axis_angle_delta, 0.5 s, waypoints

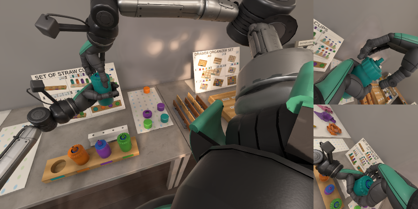R 454 -175 388, -2 3 -100, 100 6 -2, 67, tips 15 6 124, 21 87 126, 4 88 126, -13 88 122, -27 87 109. L 436 -215 336, -54 -84 -5, -84 54 0, 10, tips 15 -26 123, 21 -58 124, 4 -45 119, -13 -50 120, -28 -63 108. Base. Head -44 42. Camera 66 -59 613, 52 -51 -68, -70 -72 1

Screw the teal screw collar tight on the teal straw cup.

right position: -0.4 -0.5 0.0; rotation: 0.04 -0.04 1.00 57.6; gripper: 6.6; thumb: 0.0 0.1 0.0; index: 0.0 0.0 0.0; middle: 0.0 0.0 0.0; ring: 0.0 0.0 0.0; little: 0.0 0.2 0.0
left position: -0.6 0.5 0.0; rotation: -0.04 0.04 -1.00 10.4; gripper: 0.0; thumb: 0.1 -2.4 -0.7; index: 0.0 1.0 -0.3; middle: 0.1 0.1 -0.1; ring: 0.1 0.0 0.0; little: 0.2 0.2 0.0
base: 0.0 0.0 0.0
head: 0.1 0.0
